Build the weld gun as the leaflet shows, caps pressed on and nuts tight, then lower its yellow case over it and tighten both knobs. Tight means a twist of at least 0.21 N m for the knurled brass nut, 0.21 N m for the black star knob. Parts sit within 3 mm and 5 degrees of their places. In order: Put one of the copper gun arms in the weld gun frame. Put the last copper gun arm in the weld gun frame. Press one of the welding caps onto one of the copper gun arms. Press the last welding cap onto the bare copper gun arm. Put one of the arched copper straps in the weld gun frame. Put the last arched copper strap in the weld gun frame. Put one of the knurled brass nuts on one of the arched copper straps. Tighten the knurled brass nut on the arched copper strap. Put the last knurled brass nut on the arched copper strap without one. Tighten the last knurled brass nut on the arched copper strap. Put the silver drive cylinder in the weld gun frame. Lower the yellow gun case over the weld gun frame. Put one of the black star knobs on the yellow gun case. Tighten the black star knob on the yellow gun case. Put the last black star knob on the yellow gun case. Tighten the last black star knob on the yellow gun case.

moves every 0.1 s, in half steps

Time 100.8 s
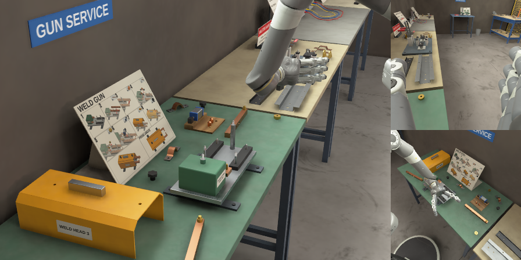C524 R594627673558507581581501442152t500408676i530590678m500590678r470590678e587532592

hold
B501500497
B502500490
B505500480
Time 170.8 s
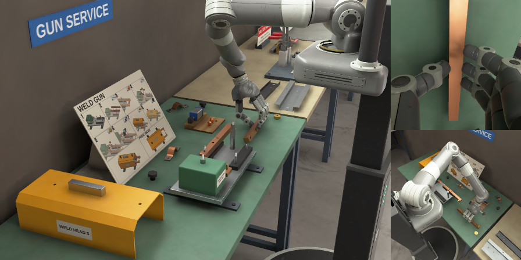C524 R563700711536592484585461464016t500479675i530518678m500519678r470519678e523576648

R488502508483500460500
R490500509484500462500
R495498507490500474500
hold
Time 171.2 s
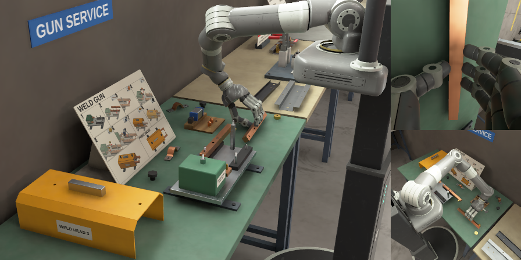C524 R561700712562574474568433471016t500480675i530518678m500519678r470519679e523587653

hold
R497498503508500521500t500515495i500489497m500490497r500489496
R489498504515500540500t500506498i500496499m500496499r500496499
R484496506515500535500t500499501i500501500m500501500r500501500
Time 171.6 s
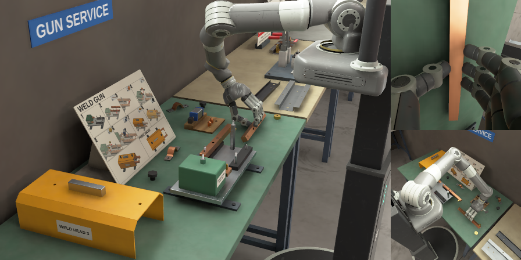C524 R560701713554581477575442468016t500480674i530519679m500519678r470520679e523581651

R480496506511500520500t500498500i500502500m500502500r500502500
R479494508506500516500t500497499i500503499m500503499r500503499
R485494504505500518500
R503482497510500522500t500498500i500503499r500503499
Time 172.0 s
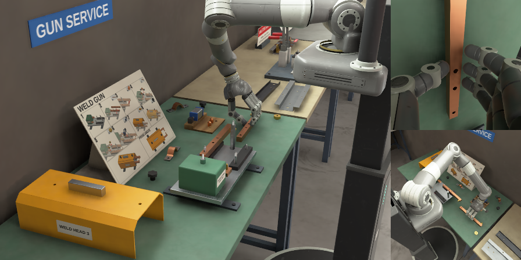C524 R556699715537591484584459464022t500477674i530522678m500522678r470522678e523574650

R518468493514500528500t500499501i500502500r500502500
R522450490515500535500t500499501r500501500e512410492
R521442492514500537500t500499501
R515460496510500522500t500499501
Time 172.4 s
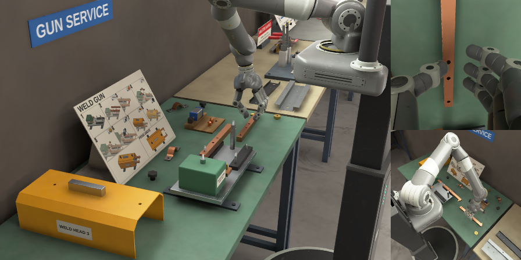C524 R560690713513599494591486461024t500475675i530524678m500523678r470524678e525555648

R505488498504500506500
hold
hold
hold
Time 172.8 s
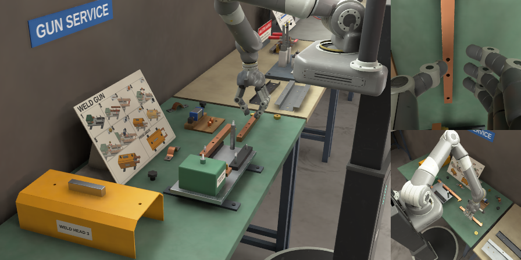C524 R560688713510599496592489461025t500475676i530524678m500523678r470524678e526553648

hold
R500500500
hold
R503500499
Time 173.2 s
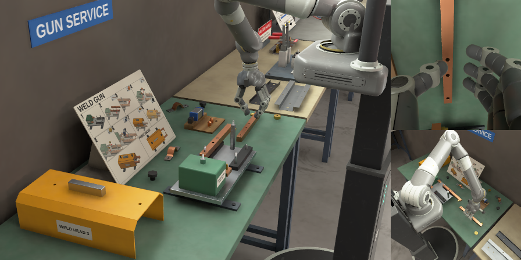C524 R560688713510599496591489461025t500475676i530524678m500523678r470524678e526553648

hold
hold
hold
Rt500496501i500505502m500504501r500505502
Rt500480506i500523504m500520506r500523504
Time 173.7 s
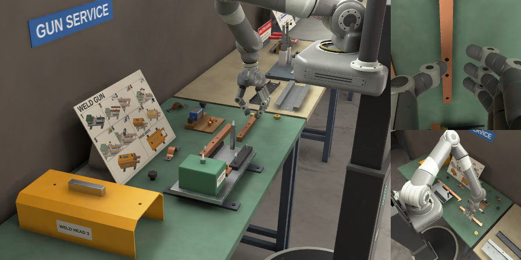C524 R561688713510599496591489461026t500474676i530524679m500524678r470525678e526553648

Rt500456506i500557502m500544506r500557503
Rt500441500i500580488m500552501r500579488
Rt500449495i500570480m500548495r500570480
Rt500470494m500530494r500541481
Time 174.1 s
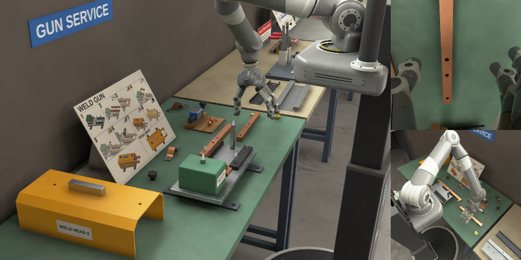C524 R561688713510599496591489461130t500422681i530600674m500576682r470599674e526553648

Rt500485495r500518489
Rt500492497i500512491m500505498r500513490
Rt500496498r500510492
R509496491495490498500t500506499i500508494m500492499
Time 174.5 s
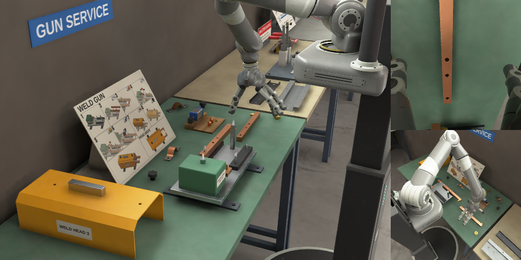C524 R560688713510599496591489461152t500408676i530619661m500590679r470620661e526553648

R522492475488472493500t500512500m500488500
R538490458480454487500m500489499
R552490446471438483500t500509499m500489499
R559490445463428479500t500507499m500489500
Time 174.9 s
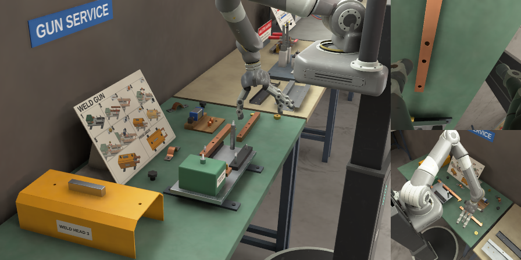C524 R567687706520597488597479488136t500419677i530625657m500578678r470624657e527549649

R560486448460426482500t500507499m500488500
R558482453459428484500t500507499m500487500
R559480460456428485500t500507500m500488500
R557478466453428488500t500508500m500488500
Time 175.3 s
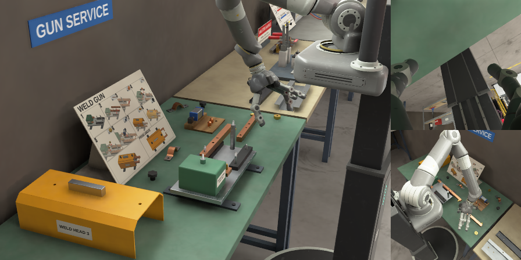C524 R582682693544587477579475556110t500428676i530625657m500561678r470625657e528547650

R552476472452430490500t500508500m500488500
R549474478450432489500t500509500m500488500
R547474483449432491500t500509500m500488500e501500503
R542474490449432493500t500510500m500488500
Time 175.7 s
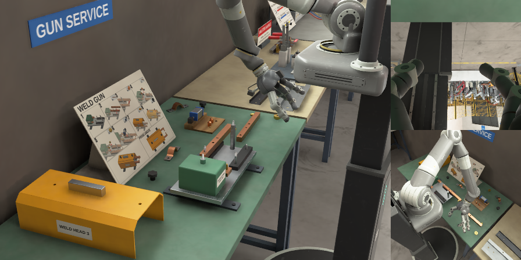C524 R594677688562574476536500593087t500437676i530625657m500547678r470625657e529544652

R537474496447434492500t500510500m500488500
R531476503445436491500t500510500m500488500
R529478508445436491500t500510500m500495500
R524480511444438493500t500511500m500495500
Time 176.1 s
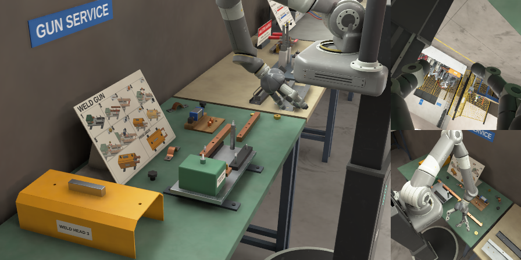C524 R601671689577562483488540591064t500447676i530625657m500534678r470625657e530543654

R519482513444438493500t500512500m500496500
R513486519444438493500t500512500
R507490523442440492500t500512500
R502494525443440490500t500502500m500497500
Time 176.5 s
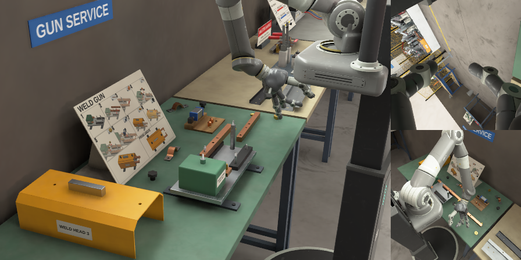C524 R605667693585553496455574550047t500460676i530625657m500531678r470625657e531541656

R497496527443440490500t500507498i500497503m500487496r500496504
R491500526443440490500t500505500i500499500m500501500r500501500
R485504528443438490500t500508499i500498501m500493498r500497502e498504490
R480508531444438488500t500502501i500502498m500507502r500501499
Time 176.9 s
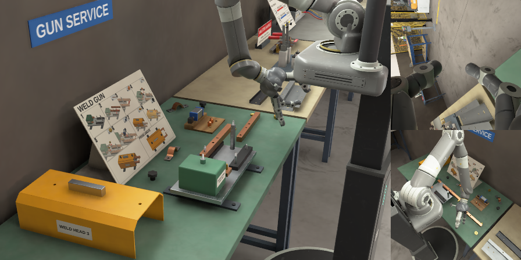C524 R603667700586549514452587489036t500466675i530622659m500526677r470623658e531541656

R474512530445438487500t500501500r500502498
R468516527445438487500r500503497
R462520527445438487500r500505496
R456522524447436485500
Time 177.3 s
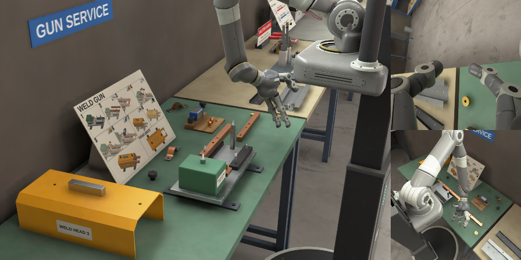C524 R597670706581550530475576441039t500467676i530625656m500530678r470621660e531541656

R451526522448436484500
R445528515449436482500
R442530514451434483500
R434534510453432483500r500502498
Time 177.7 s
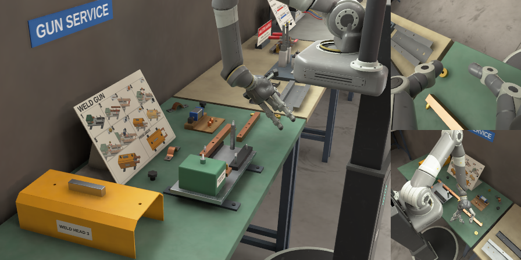C524 R583677711567557547527541413040t500467676i530625656m500530678r470624658e530542655

R430536506455430482500
R426540500458430481500
R425542497462430483500
R428542494467434485500
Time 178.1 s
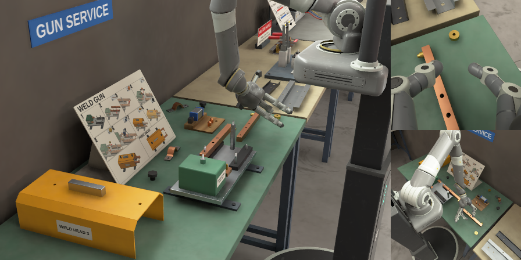C524 R567686712547567558574506433040t500467676i530625656m500530678r470623659e529544651

R436542491473444488500
R456542496480460491500
R482544505490480498500
R500534509
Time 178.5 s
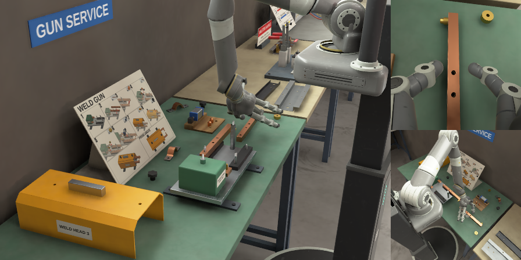C524 R557696711534573560591491459040t500467676i530625656m500530678r470623659e527550648

R503514503
hold
R500498500500500500500
hold
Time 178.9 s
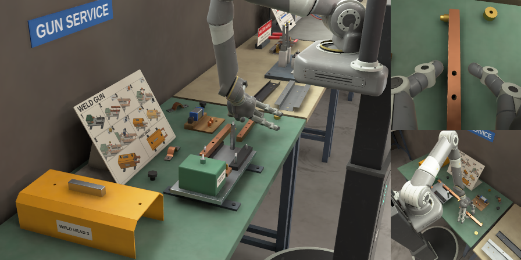C524 R557698712534573560591491459040t500467676i530625656m500530678r470623659e526552647

hold
R502514501
R502528501
R500526500
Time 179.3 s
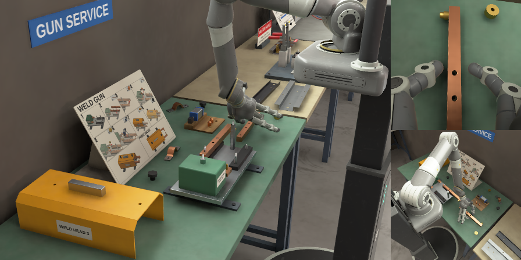C524 R557700712534573560591491459040t500467676i530625656m500530678r470623659e525555647

R500516500
R503508499
hold
Rt500500501
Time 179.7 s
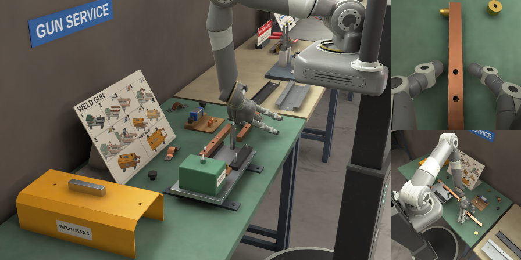C524 R557702712533573560591493459040t500467675i530625656m500530678r470623659e525557646

hold
Rt500502501m500496500r500502498
Rt500504500m500495500
Rt500504500
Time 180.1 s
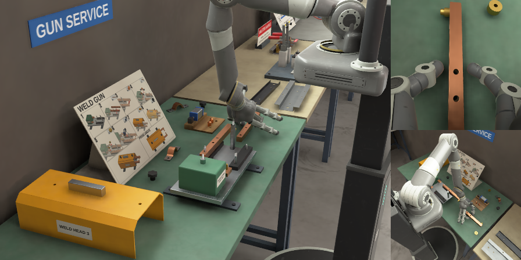C524 R557702712533573560591493459036t500468676i530625656m500528678r470622659e525557646

Rt500504500m500495500
R503506499t500504500m500495500
Rt500505500m500495500
Rm500495500
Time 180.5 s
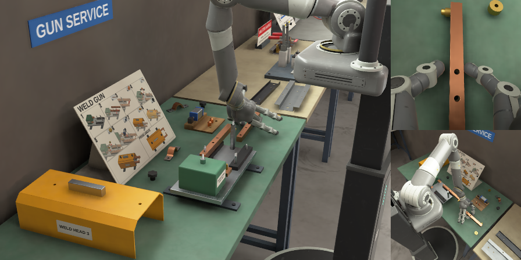C524 R556702712533573560591493459029t500470676i530625656m500522678r470622659e525557646

Rt500505500m500495500
Rt500505500m500501500
Rt500505500m500501500
Rt500505500
Rt500505500
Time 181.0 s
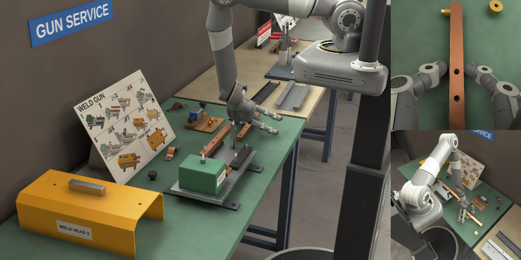C524 R557702712533573560591493459025t500473676i530625656m500522678r470622659e525557646

Rt500505500
Rt500505500
Rt500505500
Rt500505500
Rt500506500
Rt500501499m500498499
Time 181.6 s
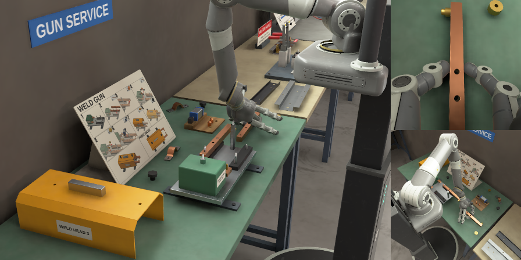C524 R556702712533573560591493459020t500479676i530625656m500522678r470622659e525557646

Rt500508497i500496503m500487496r500501499
Rt500515493i500493506m500475490r500497502
Rt500521491i500493506m500469486r500493505
Ri500492506r500492506
Ri500492506r500495504
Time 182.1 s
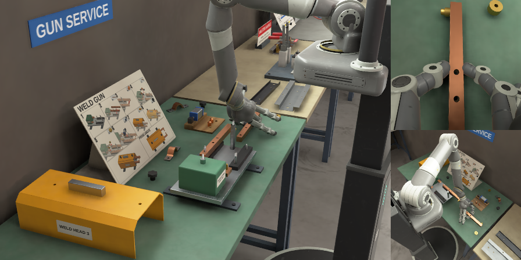C524 R557703712533573560591492459016t500480675i530618663m500519677r470612668e525557647

Ri500492506r500498501
Ri500492505r500499501
Ri500492505
R503500499i500492505r500496503
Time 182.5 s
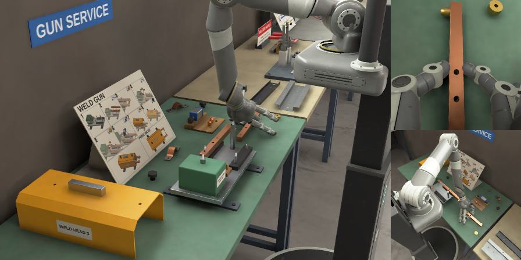C524 R557703712533573560591492459016t500480675i530607670m500519677r470610669e525557647

R503496499i500492505r500497502
R503490499i500492504r500499501
R503484499
R502472501t500521491i500495502
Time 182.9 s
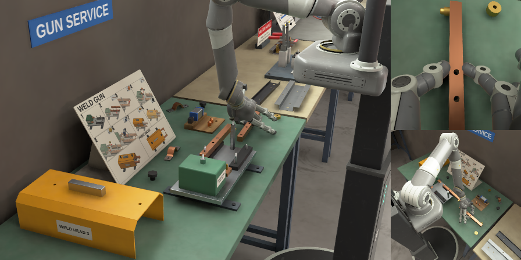C524 R557701712534573560591491459016t500480675i530598675m500519678r470607671e525555647

R500468500i500496502
R499472497
hold
hold
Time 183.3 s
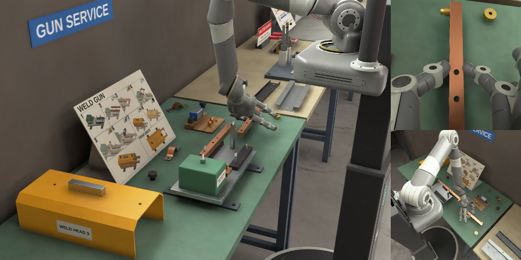C524 R557697712534573560591491459015t500480675i530595676m500519678r470607671e526551647

hold
R500474496
R500454491
R503448484
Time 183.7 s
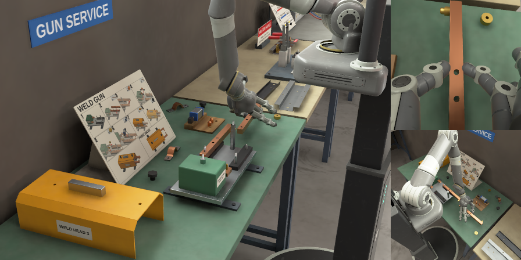C524 R557693711534573560591492459015t500480675i530594677m500519678r470607671e528546647

R507448479
R502448475
R497448472
R491450470
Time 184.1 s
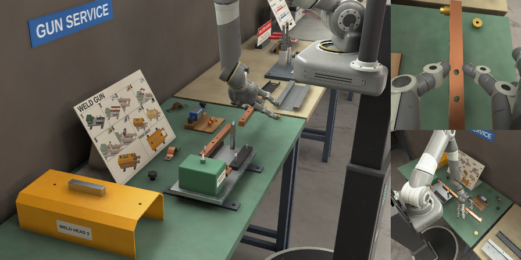C524 R557681705533573560591492459015t500480675i530594677m500519678r470607671e533535645

R483454469500502500500
R472458470
R465458471
R463460470
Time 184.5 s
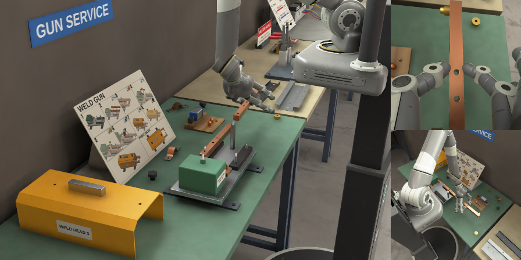C524 R551672699534573559591492459015t500480675i530594677m500519678r470607671e538525644

R462462468
R465464465
R467464461
R469464460
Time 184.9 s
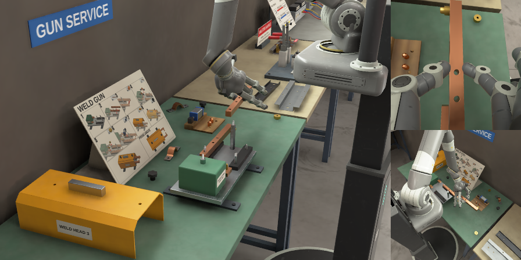C524 R544666692534573559591492458015t500480675i530594677m500519678r470607671e542519643

R474464456
R477466453
R481468450502502501500
R486470448
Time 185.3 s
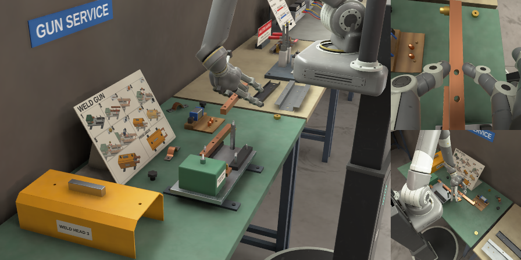C524 R538658680534573560590492458015t500480675i530594677m500519678r470607671e546515639

R491474446
R498476445
R504480443499500502500
R510484443
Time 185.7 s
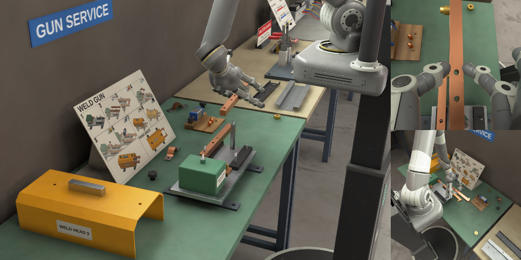C524 R538655668533573559590493458015t500480675i530594677m500519678r470607671e549512634

R518488445
R523494447
R529500449e508500473
R535504454500502500500e506502472
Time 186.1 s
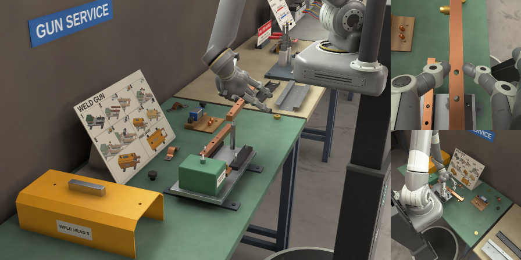C524 R544655657533573560590493458015t500480675i530594677m500519678r470607671e551511629

R538508458e503504477
R535510461e500508480
R527514464e495512481
R513516462e494516480
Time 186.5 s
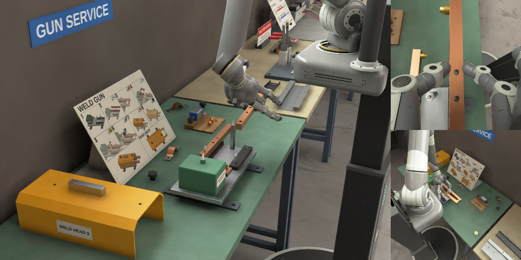C524 R550659648533573559590494457015t500480675i530594677m500519678r470607671e551513624

R502518461
R489522460t500520492m500470485
R484526462
R483530469
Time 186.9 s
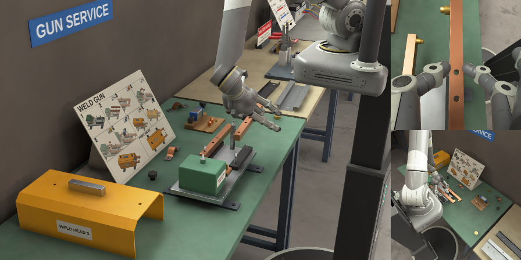C524 R548665640534573559590493457015t500480675i530594677m500519678r470607671e547519619

R487532475
R493528482
R497522488
R498514495
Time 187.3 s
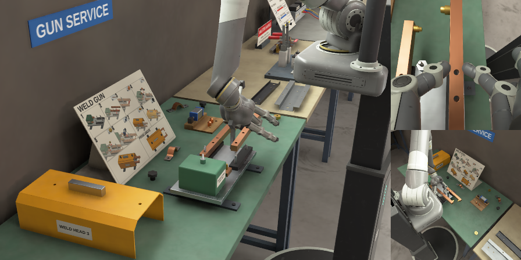C524 R546672636534573559590493457015t500480676i530594677m500519678r470607671e543526616

R499506497
R500500500499502502500
hold
hold
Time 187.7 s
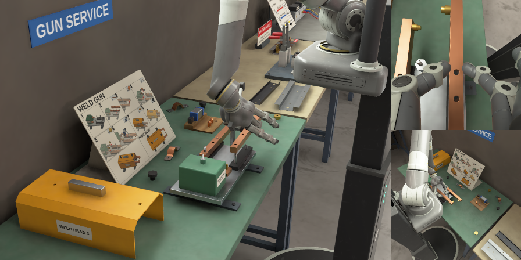C524 R546673637534573559590494456015t500480676i530594677m500519678r470607671e542528615

hold
R501498498496498505500
R503504499492498508500
hold
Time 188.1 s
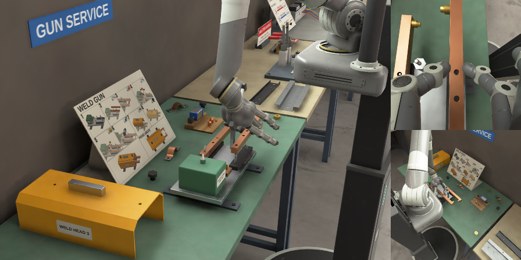C524 R547675637531576557590495457015t500480676i530594677m500519678r470607671e543526616

hold
hold
hold
R500496500
